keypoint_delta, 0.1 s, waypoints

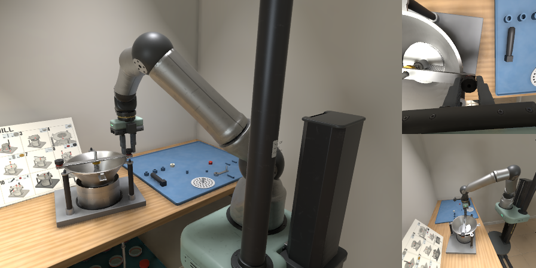R -267 366 970, 0 100 1, 77 0 64, 26. Base. Camera 567, 1 29 96, 100 -2 0

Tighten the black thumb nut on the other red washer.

R501500499517500526486500468 B500500500
